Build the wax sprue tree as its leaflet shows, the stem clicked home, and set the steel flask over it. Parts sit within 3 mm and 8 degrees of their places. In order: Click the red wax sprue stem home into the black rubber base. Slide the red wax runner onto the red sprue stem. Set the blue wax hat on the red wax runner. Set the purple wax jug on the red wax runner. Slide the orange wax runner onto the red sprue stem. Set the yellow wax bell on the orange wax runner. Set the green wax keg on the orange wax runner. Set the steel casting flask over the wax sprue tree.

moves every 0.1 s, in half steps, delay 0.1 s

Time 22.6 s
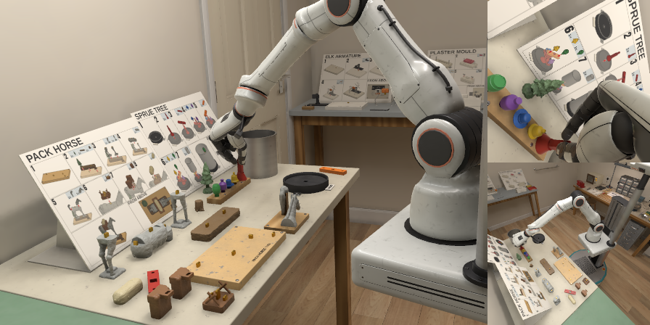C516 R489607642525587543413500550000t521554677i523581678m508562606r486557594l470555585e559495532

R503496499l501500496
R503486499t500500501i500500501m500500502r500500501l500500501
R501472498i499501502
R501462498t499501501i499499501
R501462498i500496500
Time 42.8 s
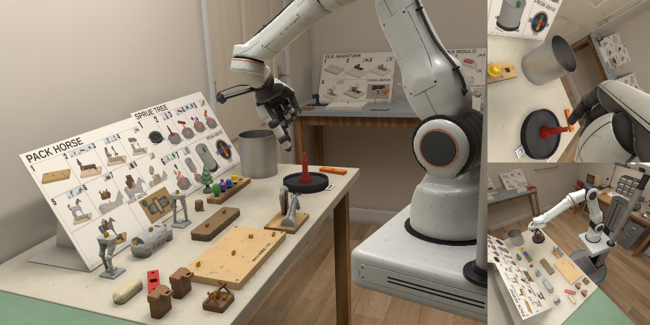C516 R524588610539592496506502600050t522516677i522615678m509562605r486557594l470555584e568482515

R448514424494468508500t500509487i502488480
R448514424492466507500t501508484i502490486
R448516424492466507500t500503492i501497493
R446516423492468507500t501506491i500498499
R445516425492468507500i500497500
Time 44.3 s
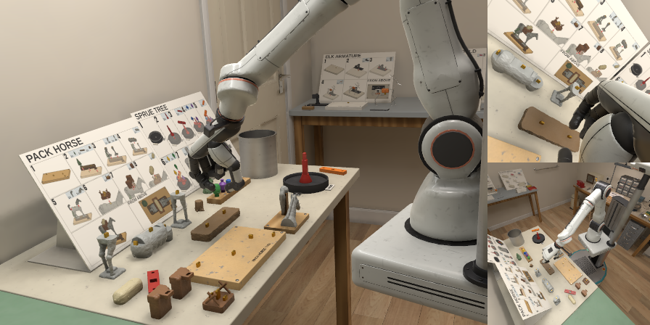C516 R478602548520597509421511560020t524537655i524596656m509562605r486557594l470555584e575476496

R448516428490466506500
R444516427492466507500
R446516427491466509500
R449518426489468508500
R447516426491468509500
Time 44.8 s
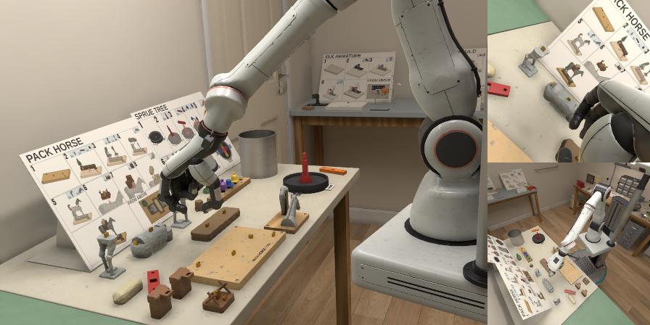C516 R463606528513599508405509531020t524537655i524596656m509562605r486557594l470555584e569478495

R444516427492468507500
R446520427492468507500
R448524428492470507500
R455524436492472507500
R462524446490474506500
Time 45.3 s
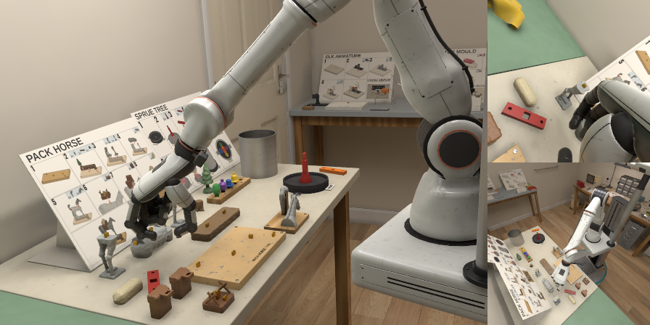C516 R449612508506600506400506501020t524537655i524596656m509562605r486557594l470555584e559481494

R469524458490476506500
R477524469492476507500
R485526480493476505500
R492530489493478505500
R495520497493486505500
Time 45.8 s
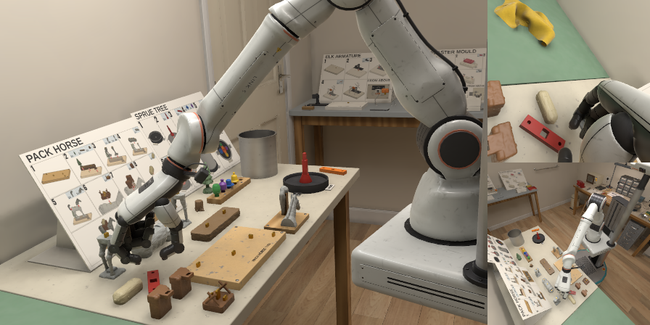C516 R442620499502600502403502477020t524537655i524596656m509562605r486557594l470555584e549487496

hold
hold
hold
hold
hold
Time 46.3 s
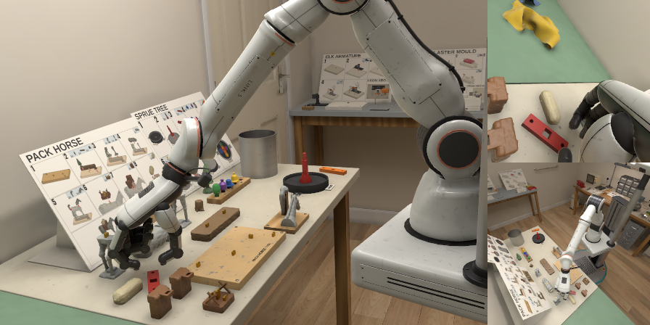C516 R441622498500600500404500473020t524537655i524596656m509562605r486557594l470555584e547488497

hold
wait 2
R505514503
R507528503501502498500
R505530503
R502524501
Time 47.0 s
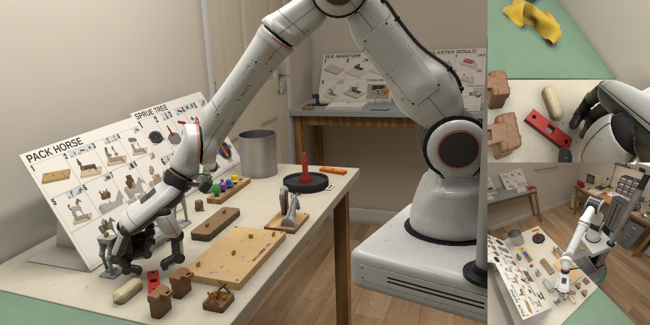C516 R442626499501600500403501474020t524537655i524596656m509562605r486557594l470555584e545489498

R502512501
hold
R504498500
Rt500502500i500498500
Rt500505500i500495500
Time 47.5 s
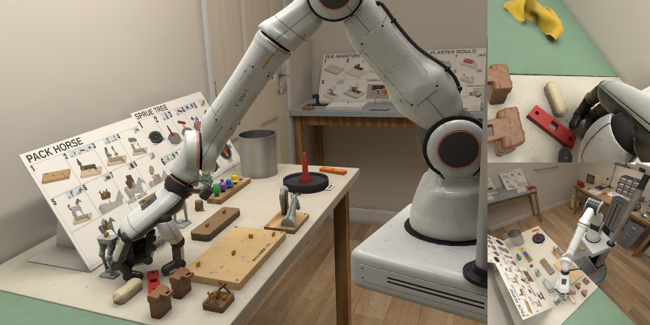C516 R442629499501600500403500474020t524537655i524596656m509562605r486557594l470555584e543491498

hold
Ri500495500
Rt500502500i500495500
hold
Rt500502500i500495500
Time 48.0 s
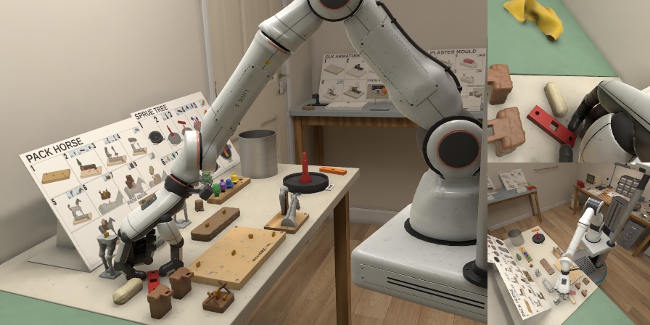C516 R442629499501600500403500474010t524543655i525588656m509561605r486557594l470555584e543491498

Rt500503500i500495500
Rt500499500i500499500
Rt501502498i501498498m500500499r500500499l501500499
Rt501506497i501495497m500500496r500500496l501501496
Rt501509496i501493496m500500495
R502496501i501493497m500500495r500500496l501501496
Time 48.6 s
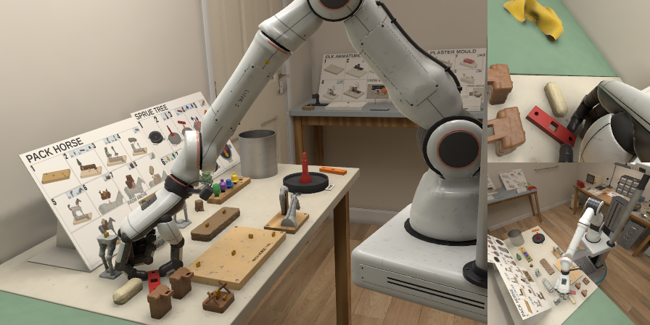C516 R442629499501600500403501474008t525544654i526586656m509562603r486557592l470556583e543491498

R502488501t500508497i501492497m500500495r500500496l501501497
R502480501t501508498m500500496r500500496l501501497
R503470499m500500496r500501496l500501497
R503462499m500500496r499501496l500500497
R502460501m500500496r499501496l500501497
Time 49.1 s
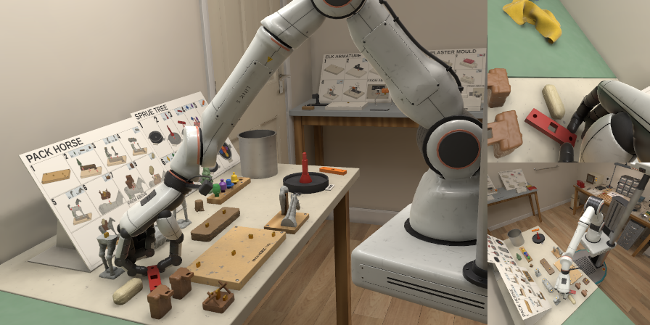C516 R442626499500600500403500474007t524545654i525585656m509562596r486557586l470557577e545489498

R502466501m500501496r499501496l500501497
R502480501
Rm500502498r500502498l500501498
hold
hold
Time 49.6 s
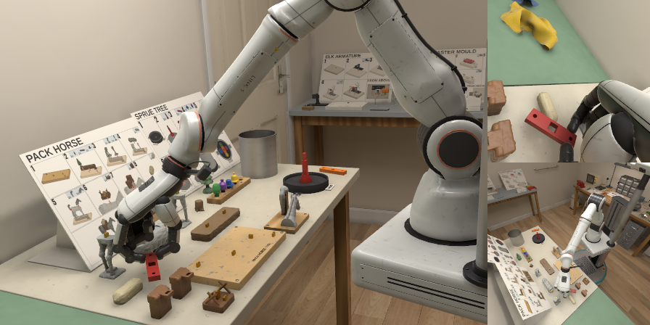C516 R442619499500600500403500474008t524545654i525585656m509563590r486559580l469559573e549487497

R512482512500504500500m500500499r499502499
R524468529499510502500
R541464553497512501500
R558472573498510499500
R566478585498510499500
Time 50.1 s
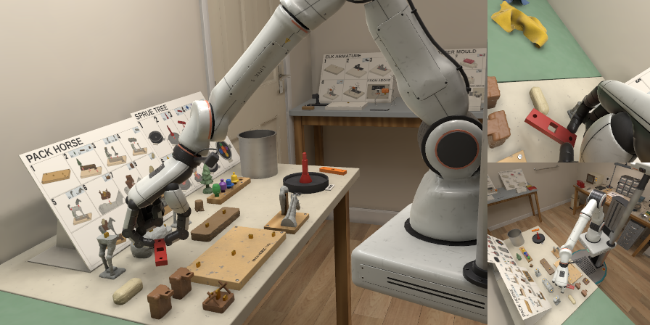C516 R448613507500600499402500481008t524545654i525585656m509564589r485561579l469559572e555484498

R567484586498510499500
R568486588498510499500
R568486588498510499500
R569488591499512497500
R570488589499512497500
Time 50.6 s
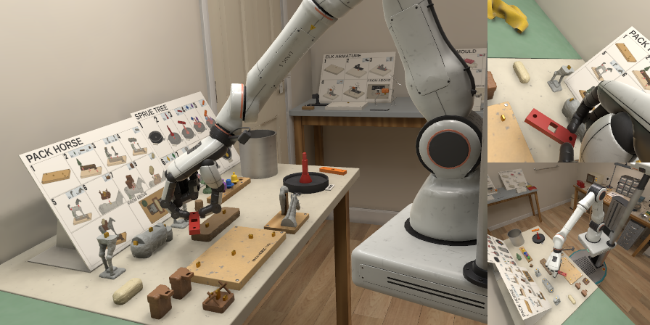C516 R465609531498600497400498491008t524545654i525585656m509564589r485561579l469559572e567479502

R570488589499512497500
R568488588499512497500
R568488588499512497500
R568486588501510498500
R568486588501510498500
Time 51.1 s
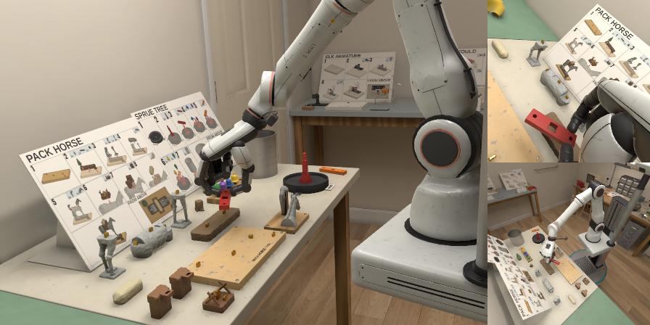C516 R483605555497600495400497502008t524545654i525585656m509564589r485561579l469559572e575478506

R568488588499512497500
R568488588499512497500
R567486588499512497500
R567486588499512497500
R567486590499512497500
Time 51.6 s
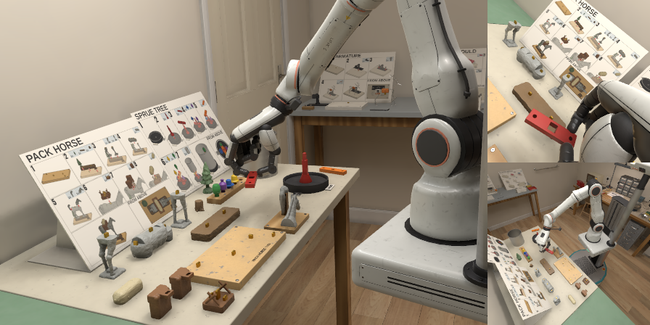C516 R501601579497600494401497513008t524545654i525585656m509564589r485561579l469559572e580478511

R567488588499512497500
R567488588499512497500
R567486588500512500500
R568486588500512500500
R567486588501512498500
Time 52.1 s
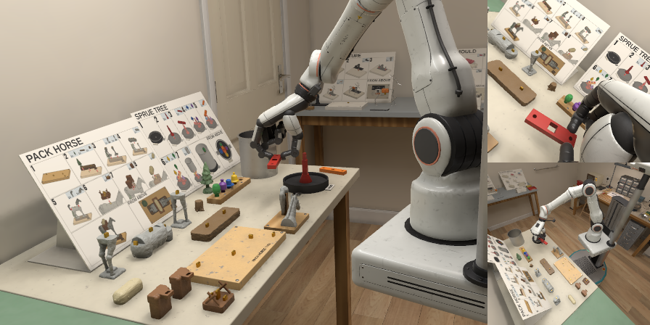C516 R519598604495600493403497525008t524545654i525585656m509564589r485561579l469559572e583481520

R567486588499512497500
R567486586498510499500
R566490585500510500500
R564500584501512498500
R557510574501512498500
